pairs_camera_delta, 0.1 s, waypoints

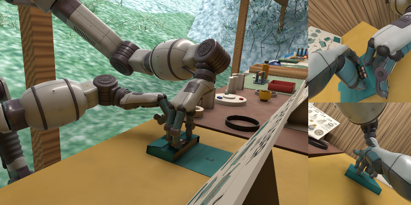R 46 84 775, 53 84 -8, 69 -48 -53, 0, tips 78 105 108, 26 61 153, 9 54 93. L 79 97 716, -5 96 28, 56 -21 80, 71, tips 21 -11 154, 29 -101 155, 6 -104 154. Base. Camera 335, 5 -96 -28

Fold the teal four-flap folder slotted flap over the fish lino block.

R: position x=+0 y=+7 z=+2 rotation rx=+0.0 ry=-0.1 rz=+0.2 thumb thumb_x=-43 thumb_y=-53 thumb_z=-11 index index_x=+1 index_y=-11 index_z=-4 middle middle_x=+0 middle_y=+0 middle_z=+0 | L: position x=+19 y=-24 z=-19 rotation rx=-0.1 ry=-0.2 rz=+0.1 grip=+48 thumb thumb_x=-1 thumb_y=+55 thumb_z=-22 index index_x=+0 index_y=-57 index_z=-23 middle middle_x=+0 middle_y=-55 middle_z=-22 | base forward=+1 left=+0 turn_left=+0.0
